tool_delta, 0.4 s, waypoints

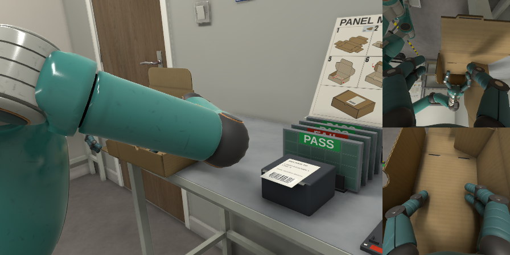R -135 370 919, -51 72 47, 61 -9 79, 72, tips 0 -45 146, 12 43 147, -12 45 146. L -311 353 1010, 50 71 -50, 71 0 70, 81, tips 0 50 145, 12 -48 146, -12 -49 147. Base. Camera 1192, -3 31 95, 100 9 0

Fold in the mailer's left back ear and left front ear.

R489499511498497498485t500504501i500500500m500498500 L480543520500500499500t500501500i500499500m500500500 B500500500
